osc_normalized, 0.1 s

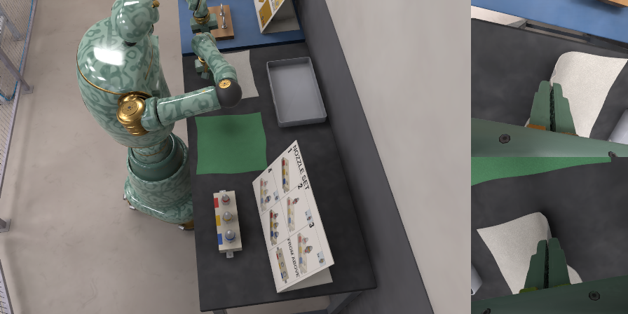R 340 49 128, 11 0 -99, -99 -1 -11, 2. L 335 287 127, 12 -1 -99, 99 0 12, 2. Base. Camera 352 -1054 1402, 2 50 -87, 99 -12 -4

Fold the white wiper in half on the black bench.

[0.098, 0.017, -0.006, -0.008, 0.034, 0.002, 1.00, 0.101, 0.016, -0.006, 0.000, 0.035, -0.002, 0.98, 0.000, 0.000, 0.000]
